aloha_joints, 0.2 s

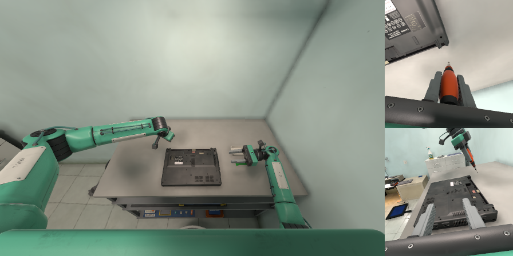R joints 10 18 6 79 -81 99 -90, 526 -228 119, 0 99 -12, 100 1 0, 50. L joints 70 36 -93 97 50 -69 40, 649 158 135, 39 1 -92, 45 87 20, 26. Torso joints 767. Base. Head 0 46. Camera 136 0 759, 69 0 -72, 0 -100 0
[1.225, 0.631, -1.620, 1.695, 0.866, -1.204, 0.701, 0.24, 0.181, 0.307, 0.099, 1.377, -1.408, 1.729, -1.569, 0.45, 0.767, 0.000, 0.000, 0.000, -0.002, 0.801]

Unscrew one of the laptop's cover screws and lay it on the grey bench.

[1.240, 0.647, -1.709, 1.635, 0.802, -1.073, 0.359, 0.00, 0.181, 0.307, 0.099, 1.376, -1.408, 1.729, -1.570, 0.45, 0.767, 0.000, 0.000, 0.000, -0.001, 0.801]
